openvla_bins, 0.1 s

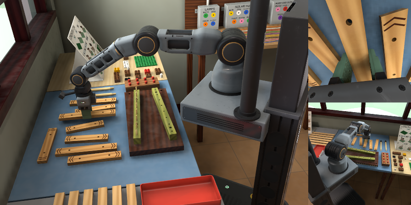R -301 50 1444, 5 85 52, -9 -51 85, 35. Base. Camera 805, -5 -86 -52

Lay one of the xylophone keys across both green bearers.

133 117 117 128 127 128 0 128 128 128
